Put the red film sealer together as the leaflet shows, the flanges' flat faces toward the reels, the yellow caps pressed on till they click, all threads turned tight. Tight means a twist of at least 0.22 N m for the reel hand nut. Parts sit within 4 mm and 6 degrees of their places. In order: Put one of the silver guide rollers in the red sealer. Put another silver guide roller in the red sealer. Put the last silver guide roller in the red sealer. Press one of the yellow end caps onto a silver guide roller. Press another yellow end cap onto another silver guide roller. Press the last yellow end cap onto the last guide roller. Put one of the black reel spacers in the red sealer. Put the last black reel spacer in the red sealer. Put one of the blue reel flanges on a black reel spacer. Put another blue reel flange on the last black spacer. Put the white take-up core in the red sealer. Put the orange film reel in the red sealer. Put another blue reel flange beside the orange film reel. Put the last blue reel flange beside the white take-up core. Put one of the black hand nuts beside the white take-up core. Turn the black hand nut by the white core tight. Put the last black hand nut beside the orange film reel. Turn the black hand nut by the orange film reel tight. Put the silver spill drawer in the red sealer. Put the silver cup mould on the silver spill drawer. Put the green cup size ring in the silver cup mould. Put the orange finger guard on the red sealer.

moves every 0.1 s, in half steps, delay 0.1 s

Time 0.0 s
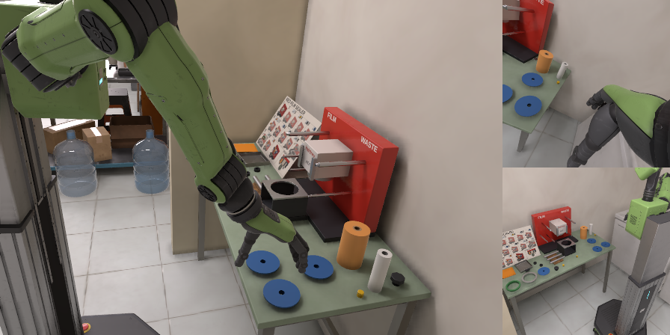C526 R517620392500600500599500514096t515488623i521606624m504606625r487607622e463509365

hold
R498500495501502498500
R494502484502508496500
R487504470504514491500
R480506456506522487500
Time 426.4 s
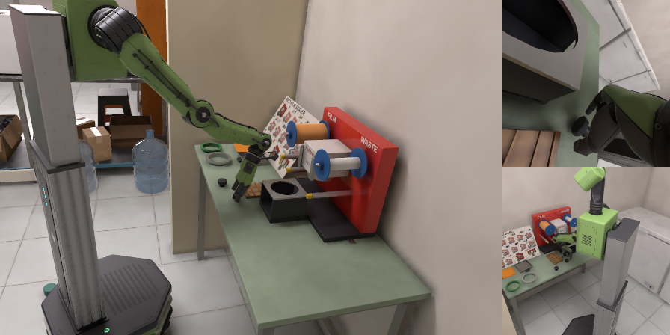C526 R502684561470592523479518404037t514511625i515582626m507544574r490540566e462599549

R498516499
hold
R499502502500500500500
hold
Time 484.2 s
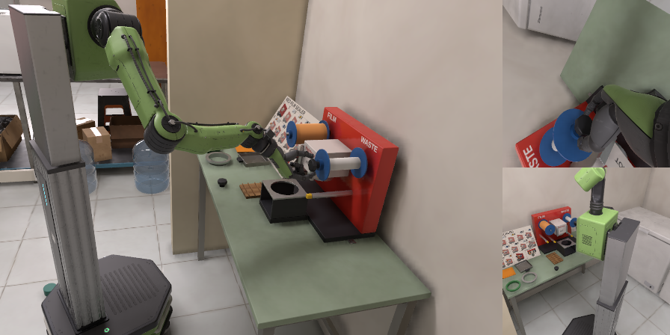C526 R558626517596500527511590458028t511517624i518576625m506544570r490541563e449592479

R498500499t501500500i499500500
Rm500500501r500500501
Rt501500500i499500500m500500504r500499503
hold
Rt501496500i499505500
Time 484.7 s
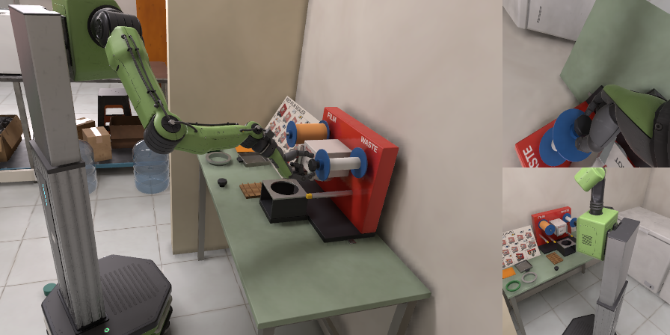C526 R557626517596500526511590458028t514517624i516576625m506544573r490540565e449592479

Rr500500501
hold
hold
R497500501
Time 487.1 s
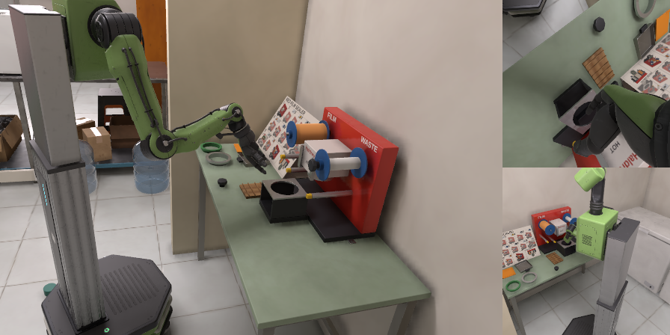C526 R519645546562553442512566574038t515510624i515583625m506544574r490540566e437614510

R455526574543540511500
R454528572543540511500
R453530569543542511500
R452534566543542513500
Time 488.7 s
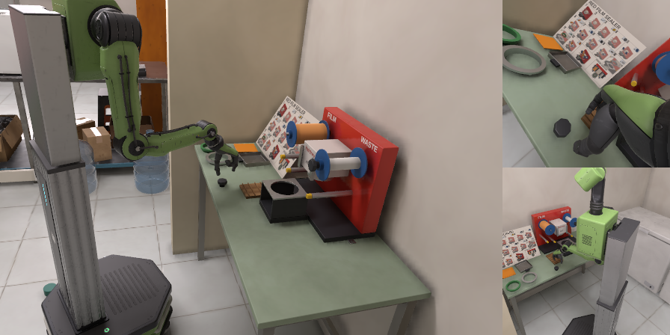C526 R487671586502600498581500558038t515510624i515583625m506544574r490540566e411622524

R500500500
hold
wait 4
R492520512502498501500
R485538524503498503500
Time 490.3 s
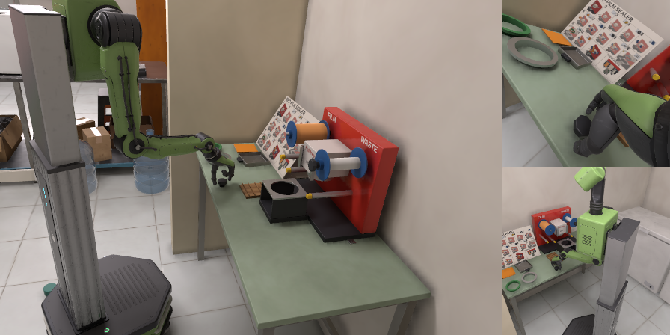C526 R484686591500600500580500560038t515510624i515583625m506544574r490540566e410622529

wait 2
Rt501506500i500495500
hold
Rt500505500i500495500
Rt500504500i500495500
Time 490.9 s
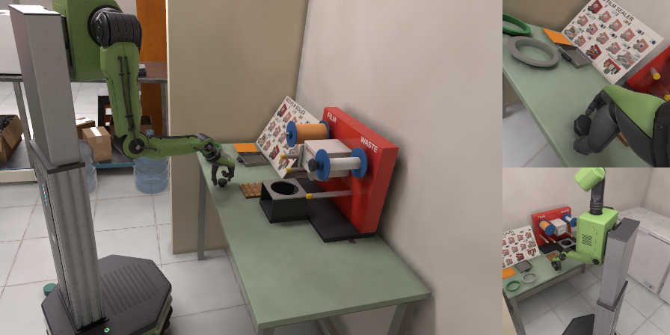C526 R484686591500600500580500560031t515515624i515578625m506544574r490540566e410622529

hold
Rt500503500i500496500
Rt500504500i500496500
Rt500504500i500496500
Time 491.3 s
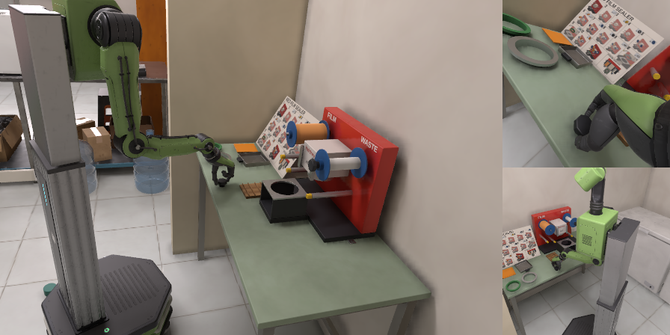C526 R484686591500600500580500560024t515519624i515573625m506544574r490540566e410622529

Rt500499500i500501500
Rt500506499i500493499m500499499r500500499
Rt501514497i502486497m500500497r500500497
Rt501520495i502481495m500500497
Rm500500497r500500497
Rt501520496i502481495m500500497r500500497
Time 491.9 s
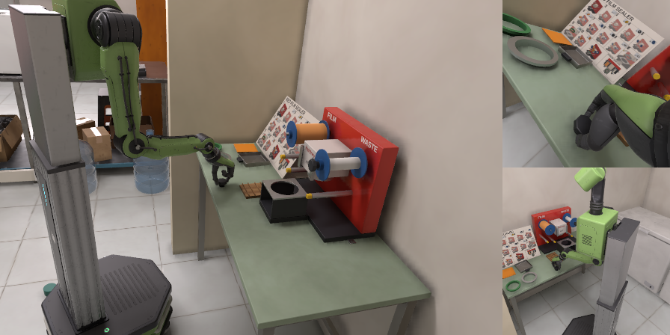C526 R484686591500600500580500560021t515521624i515571625m506544571r490540563e410622529

Rm500500497r500500497
Rm500500497r500500497
hold
R499494502m500500497r500501497
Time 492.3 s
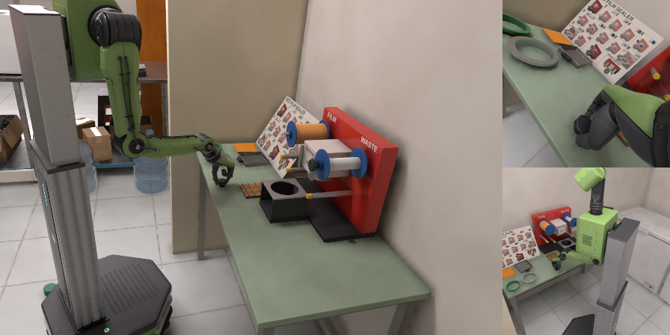C526 R484686591500600500580500560021t515521624i515571625m507544567r490540559e410622529

R499484502
R503468499m500500497
R506452496499500497500m500501498r500501499
R521448488500494485500
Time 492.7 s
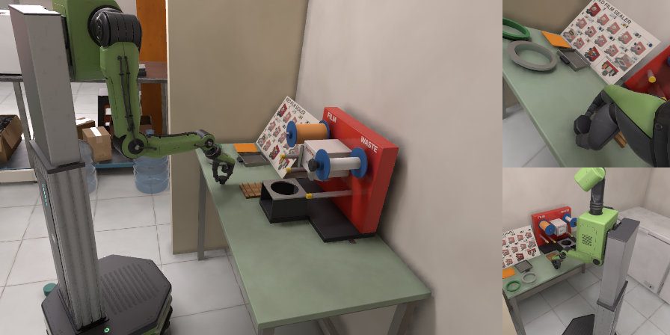C526 R485679590501600500580499560021t515521624i515571625m507544563r490541557e410622528

R544454471501488468500
R559464463501482454500r500501499
R563474463502480448500
R561478466502478446500
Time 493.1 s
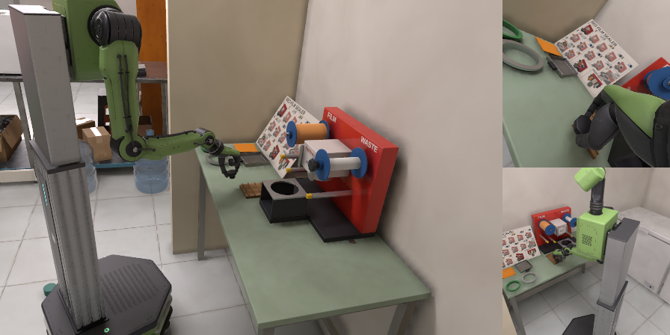C526 R497671584531595503568476569021t515521624i515571625m507545563r490543556e411621518

R557476471502478446500
R552464482504480447500
R549452494504480447500
R550440505505482445500
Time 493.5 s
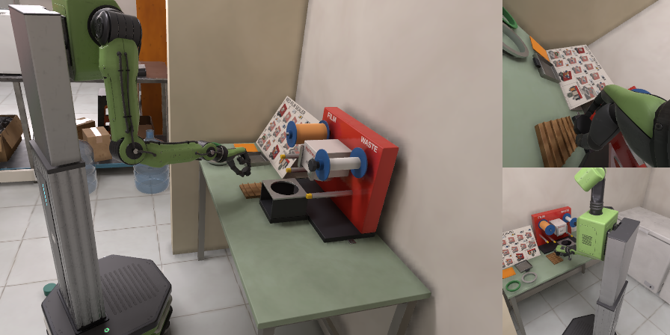C526 R510662580565575512542452577021t515521624i515571625m507545563r490543556e415619510

R554428516508484444500
R555422518508486444500
R557420515506490443500
R556420508504492443500
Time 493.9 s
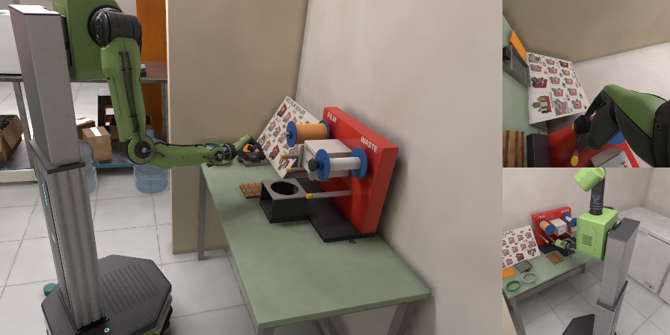C526 R521647583586546522513438578021t515521624i515571625m507545563r490543556e420619510

R554424498503494444500
R546434490504496451500
R534448489504498462500
R522466490501500474500
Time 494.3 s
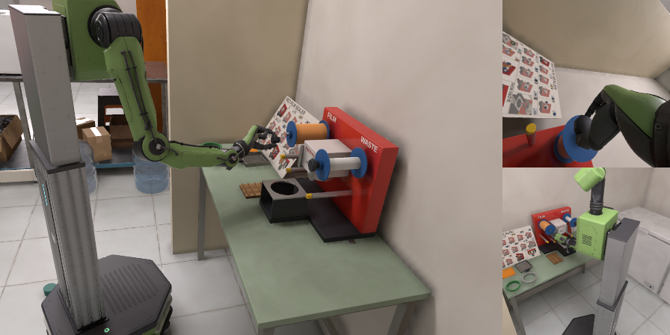C526 R533629582596507527484437576021t515521624i515571625m507545563r490543556e433616512

R511480494500500485500
R505490498501500492500
hold
hold
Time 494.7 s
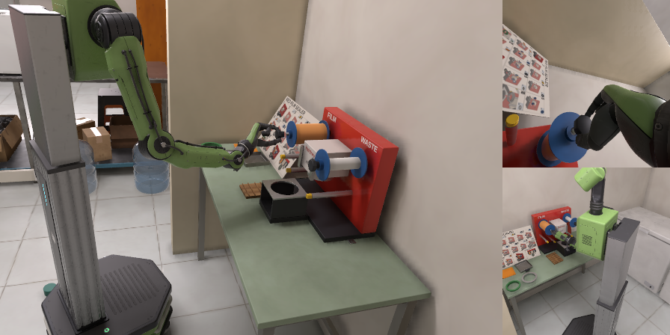C526 R534626580596500527479438576021t515521624i515571625m507545563r490543556e435615512

hold
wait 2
R500498500
hold
hold
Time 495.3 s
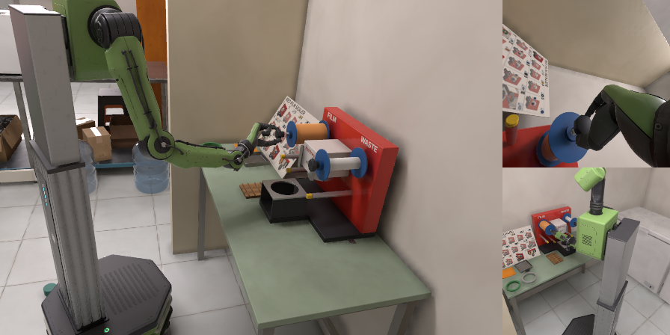C526 R534626581596500527479438576021t515521624i515571625m507545563r490543556e435615512

hold
R502500501505498498500
R505502502510498498500
R511502505509498500500
R515500505508500501500
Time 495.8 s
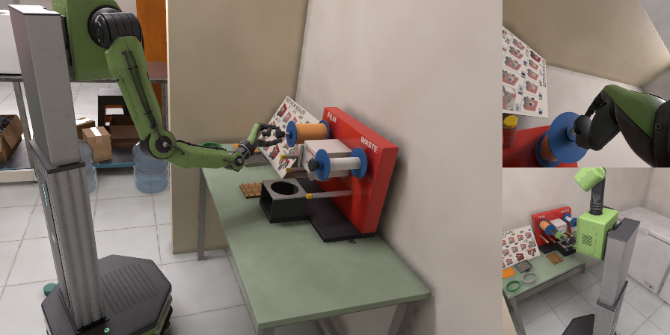C526 R535626581596498528477435573021t515521624i515571625m507545563r490543556e437615515

R515498507506500501500
R507500508504500502500
R505498504
R505496502
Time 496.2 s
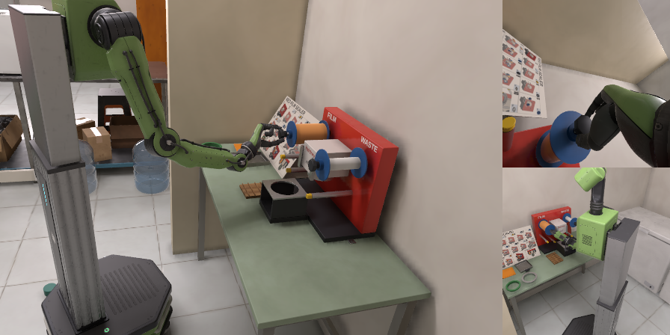C526 R537626582596498528478432570021t514521624i515571625m507545563r490543556e439615517

R505496498498500499500
hold
R506498496
R506500496
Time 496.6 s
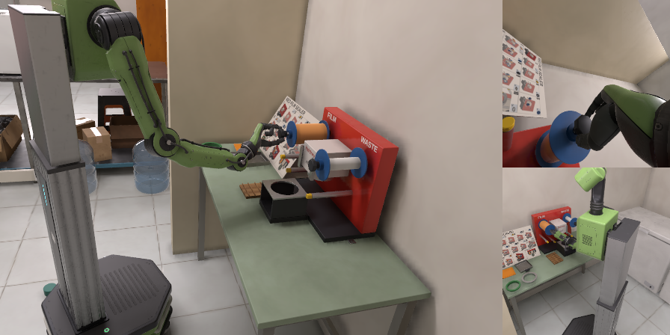C526 R537626582596498528478433570021t515521624i515571625m507545563r490543556e439615517

R505502498
R507504499
R504504502
R499504502502500501500
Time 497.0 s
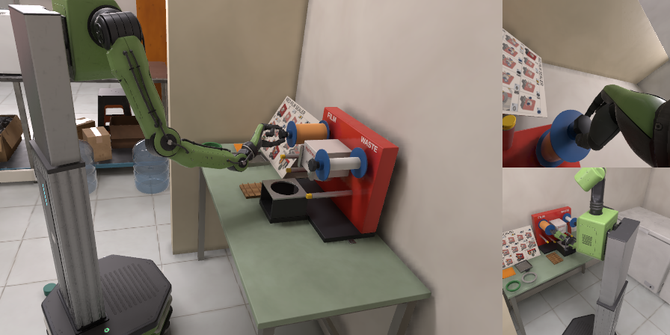C526 R538626582596498528478432570021t516522624i515572625m507545563r490543556e439615517

R499502502
R499500502
R501498503
R502496501
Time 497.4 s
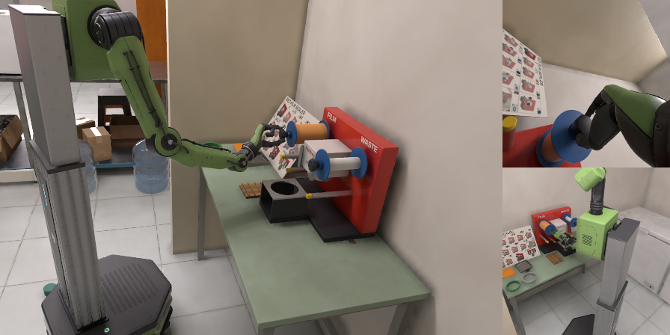C526 R538626582596498528478432570021t515522624i514572625m507545563r490543556e439615518

R503496499
hold
hold
R502500501500500500500
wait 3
Rt500511498i502487498
Rt500502500i500498500
Rt500499500i500501500
Rt500498500i500502500
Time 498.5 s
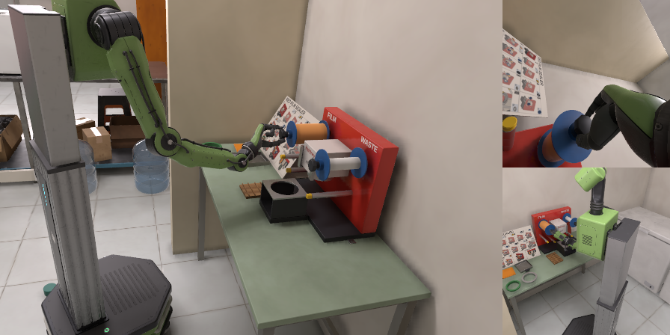C526 R538627582596498528478432570023t514521624i514573625m507545563r490543556e439615518

Rt500497500i500503500
Rt500495500i500505500m500500502r500499502
Rt501495500i501504500m500499505r500499505
Rt501497500i501502500m500500506r500499505
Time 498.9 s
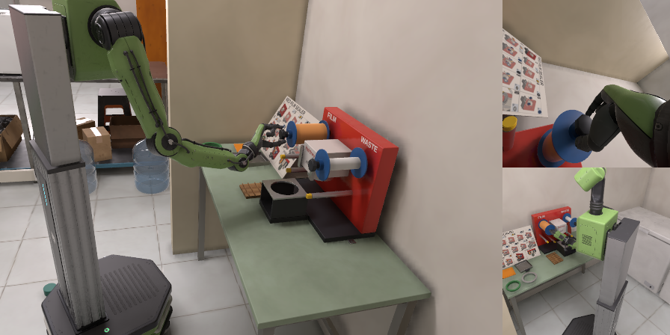C526 R538626582596498528478432570030t514516624i514578625m507544565r490542558e439615518

Rt501499500m500500506r500499506
Rm500500505r500499505
R498506505m500499504r500499504
R491522520499504502500m500499503
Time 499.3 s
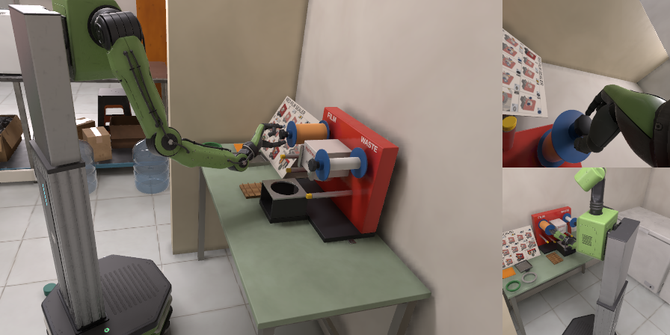C526 R538627582596498528479432570031t515515624i515578625m506544573r490540565e439615518

R493530521500504504500
R504524491498502504500r500500501
R513506462497498501500
R512482453498494499500
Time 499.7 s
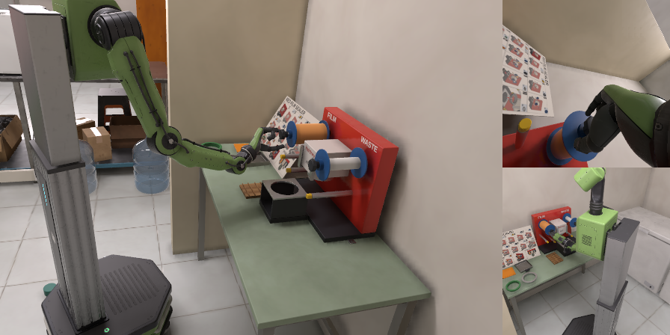C526 R538631581596500527481432571033t515515624i516583626m506543574r490540566e440615519

R510462463496494498500
R506456483496494498500i499489500
R499458508i500489500
R491470535502500501500i500496500
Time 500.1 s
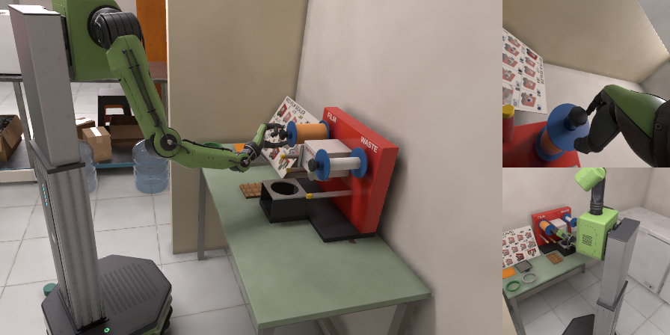C526 R539622577595500530477434571030t515515624i515577626m506543574r490540566e440613511

R486490551502504501500t500501500i500501500
R486516551504506502500
R491536535504506502500
R495546515504504502500t509510501
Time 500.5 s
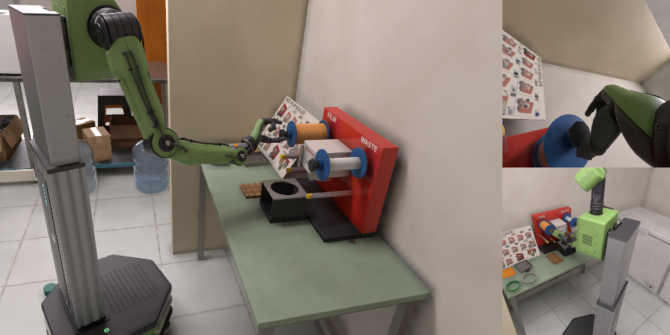C526 R537625586597501526481432571038t510507624i515578626m506543574r490540566e437616520

R501542494t507512500
R509530467500500500500t503505500
R513508451498496499500t499500500
R513484451498494499500
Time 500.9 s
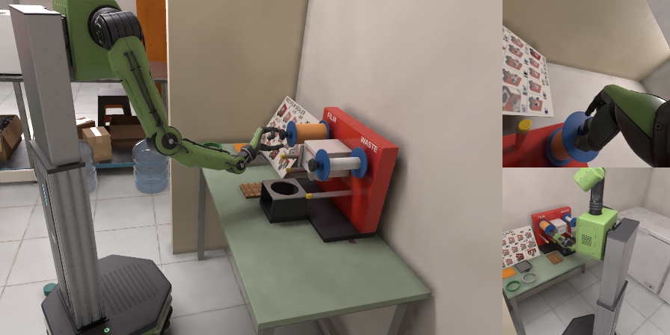C526 R538631581596500527481432571031t517517625i516583626m506543574r490540566e440615519

R512464464496494498500
R506456483496494498500t499499500i498489500
R499458508i499489499
R492472536502502501500i500496500
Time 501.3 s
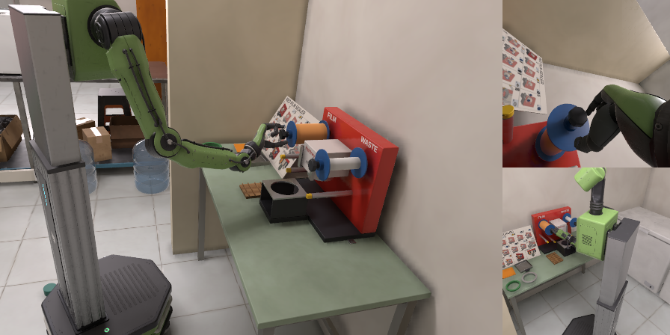C526 R539622577595500530477433571029t515516625i515577625m506543574r490540566e440613511

R488492552502504501500i500501500
R486514551504506502500
R488534536504506502500t504503500
R493546515504504502500t510510500
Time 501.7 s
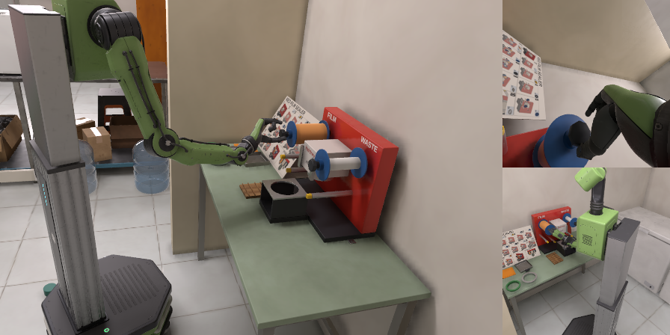C526 R537625586597500526481432571039t510506624i515578625m506543574r490540566e437616520

R501544494t508512500
R509532467500500500500t503506500
R515508452498498499500t499500500
R515482452496494498500
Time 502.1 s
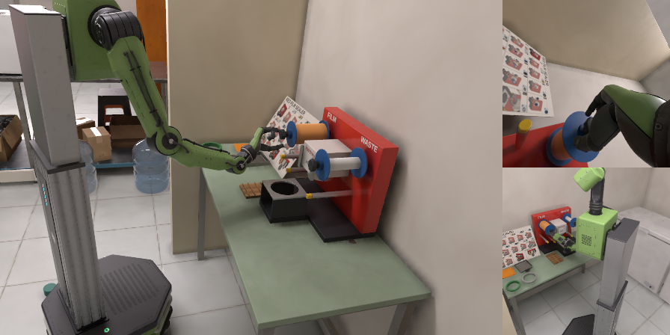C526 R538631581596500527481432571031t517517624i516583626m506543574r490540566e440615520

R512464464496494498500
R506458483498494499500t499499500i499489500
R499460508i500490499
R492470536500502500500
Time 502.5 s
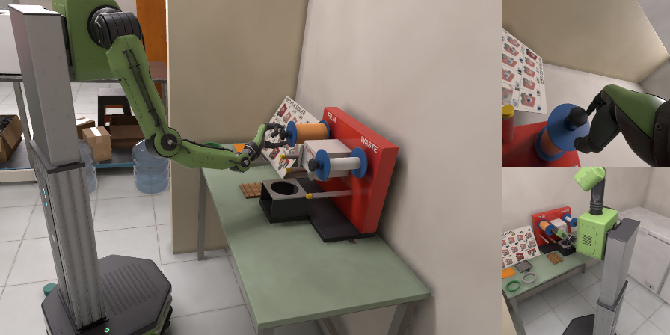C526 R540623578595500530477433571029t515515624i515577625m506543574r490540566e440613512

R486490551502506501500i500501500
R484514550504506502500
R488536536504506502500
R494548517504504502500t509510501i500501500
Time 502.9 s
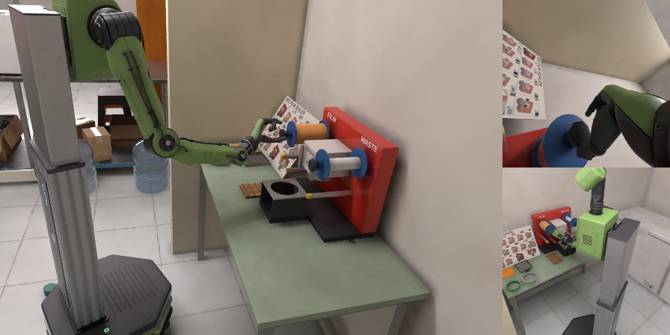C526 R537625586597500526481432571039t510507624i515577625m506543574r490540566e437616520

R501544494t508512500
R509530467t503506500
R515508452498496499500t499500500
R516482450498494499500
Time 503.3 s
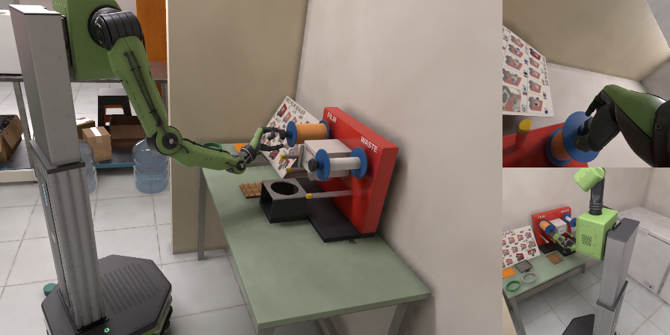C526 R539631582596500527480432570030t516517624i516583625m506543574r490540566e440615520

R512464464496494498500t499498500
R506456483496494498500i499489500
R499458508i500490500
R492470536502502501500i500496500
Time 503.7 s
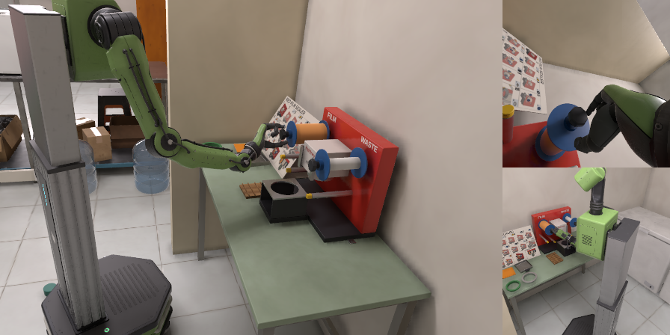C526 R540623577595499530477434571030t515516624i515578625m506543574r490540566e440613512

R488484545i500501500
R490492531
hold
Rt504508500
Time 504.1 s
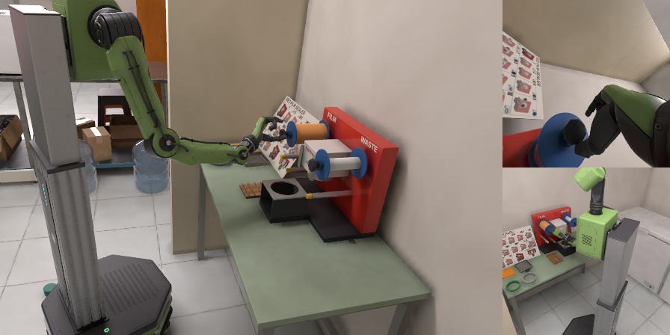C526 R538621583596500528479433571037t511509624i515578625m506543574r490540566e438615515

Rt505509500
R496506509502500501500t505510500
R491522525502504501500t506511500
R490538531504506502500t508512500
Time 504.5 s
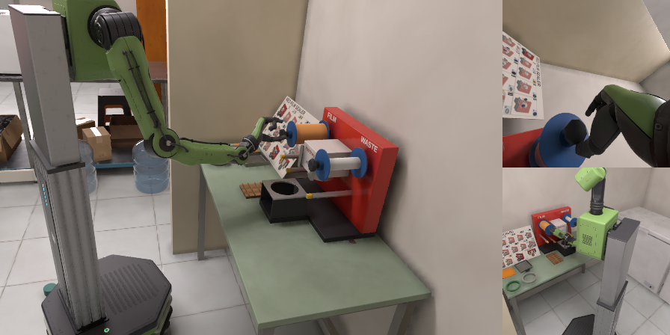C526 R538623584596500527480433571037t508508624i515578625m506543574r490540566e438615517

R494548519504504502500t512515500
R501542498t509516499
R510530469t502506499
R516508450500496500500t497496500
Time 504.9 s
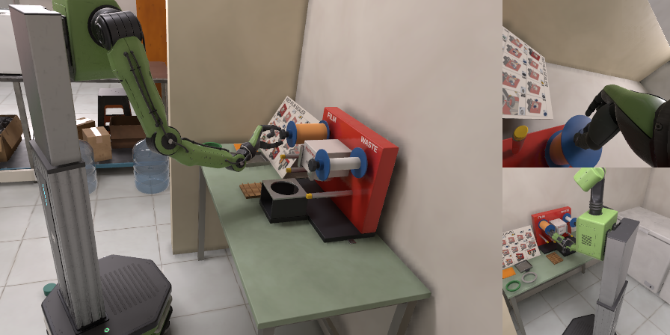C526 R538631584597500526481432571022t520523624i515578625m506543574r490540566e439615522

R515484447498494499500t495493501
R510464463496494498500t496494501
R505456485496494498500i499488500
R498458510i500489500
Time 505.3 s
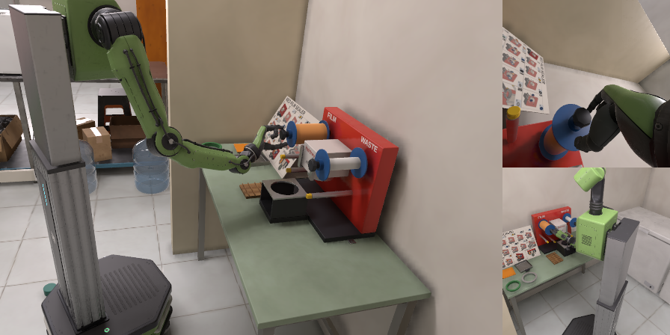C526 R540625577595500530477433571031t515516625i515580625m506543574r490540566e440613512

R492470536500502500500i500496500
R488492552502504501500i500501500
R485516553504506502500
R488536536504506502500t504503500i500502500
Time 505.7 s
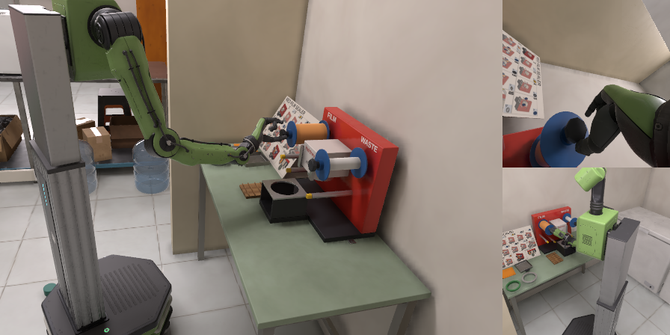C526 R538623585596500527480433571038t506507624i515577625m506543574r490540566e438615518

R495546515504504502500t510510500
R501542494t508512500
R509530467
R513510451498496499500t499500500
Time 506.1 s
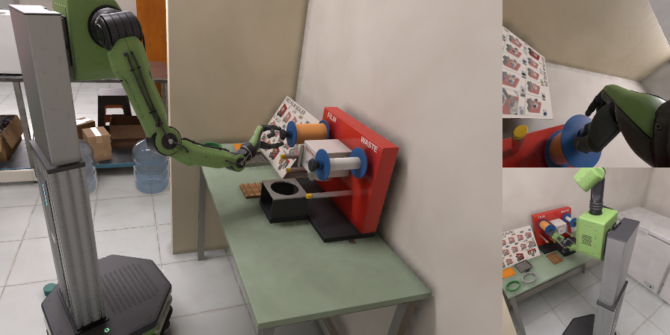C526 R538631584597500526481432571028t517517624i515578625m506543574r490540566e439615522

R513484451498494499500
R511464466496494498500t498498500
R507454484496494498500i498489500
R499458508i500489499
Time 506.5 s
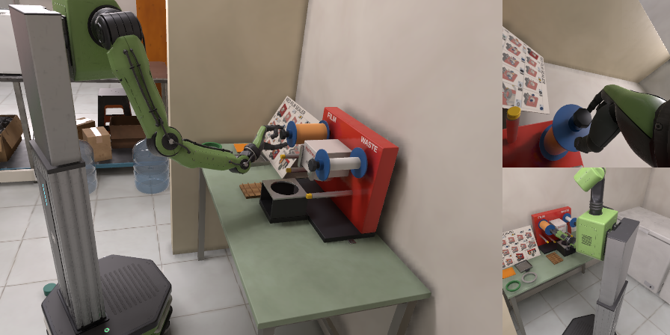C526 R540625577595500530478433571031t515516624i515580626m506543574r490540566e441613513

R491470535502500501500i500496500
R486492551502504501500i500501500
R486516551502506501500
R490536537504506502500t504504500
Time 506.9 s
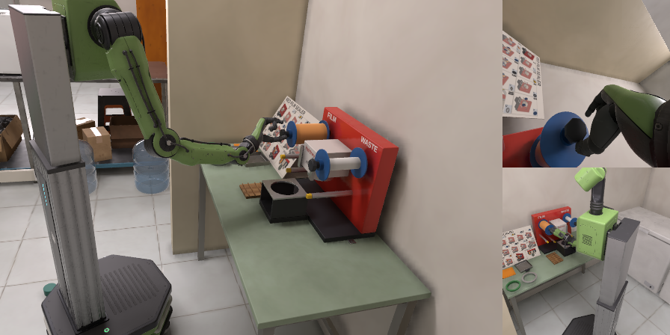C526 R538623585596500527480433571039t507507624i515577625m506543574r490540566e438615518

R495546515504504502500t509510501
R501544494t508512500
R509530467t503505500
R513508451498496499500t499500500
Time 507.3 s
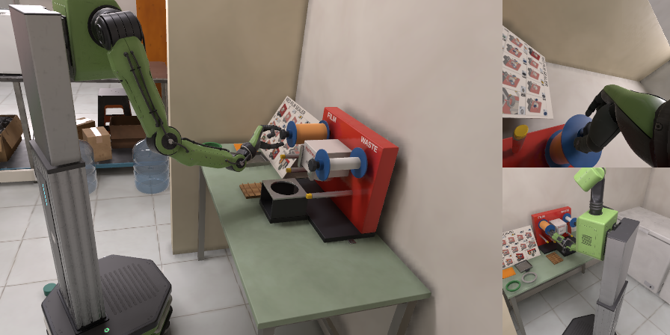C526 R538631584597500526481432571028t517517624i515578625m506543574r490540566e439615522

R513482451498494499500
R511464466496494498500
R507456484496494498500i499489500
R499458508t500499500i500490500
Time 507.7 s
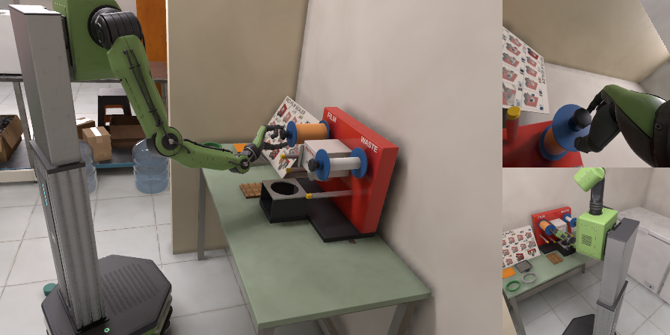C526 R540625577596500530478434571030t515516624i515580625m506543574r490540566e441613513

R492470536502500501500i501497500
R486492551502504501500i500501500
R486516551504506502500i500502500
R488536536504506502500t504504500
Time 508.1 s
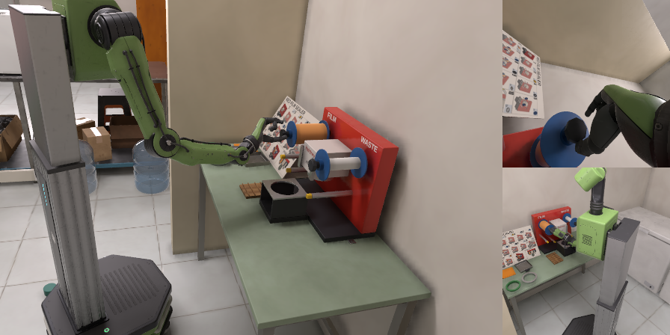C526 R538623585596500527480433571039t507506624i515577625m506543574r490540566e438615518

R494546517504504502500t509511501i500501500
R501542494t507512500
R509530467500500500500t502505500
R513510451498498499500t499500500
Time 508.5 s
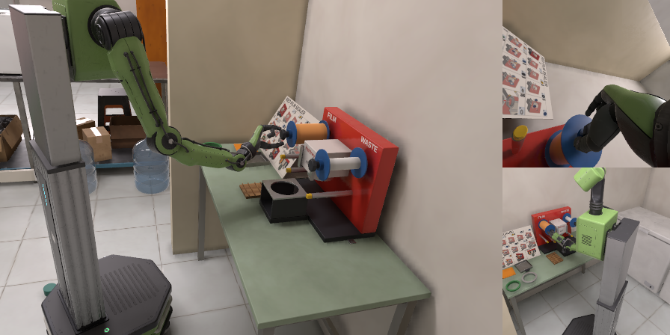C526 R538631584597500526481432570028t517517624i515578625m506543574r490540566e439615522

R515484452498494499500
R511464466496494498500t499498500
R507454484496494498500i499489500
R499458508i500490500
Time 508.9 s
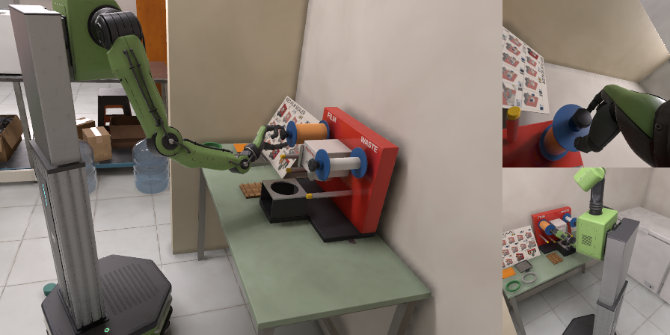C526 R540625577596500530478433571031t515516624i515580626m506543574r490540566e441613513

R492470536502500501500i500496500
R488484545502504501500i500501500
R491492529
Rt502504500
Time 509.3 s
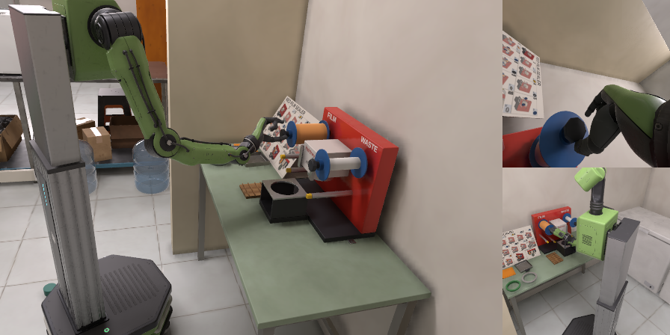C526 R539621583596500528479433571037t511508624i515577626m506543574r490540566e439615515

Rt505508500
R498498504t505510500
R495504511t505510500
R491520525502504501500t506512500
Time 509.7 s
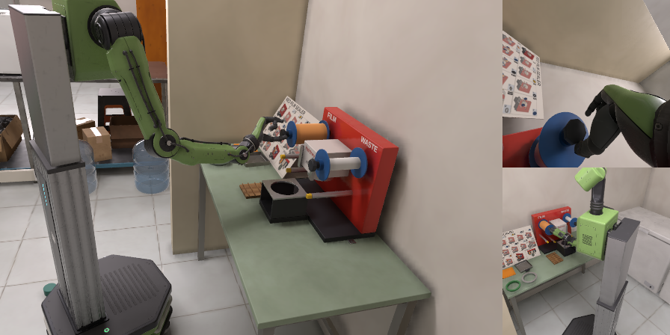C526 R539621584596500528479433571037t510509624i515578626m506543574r490540566e438615516

R490536531504504502500t509513500
R493548521504504502500t512516500
R501542498t509517499
R510528469t502506499
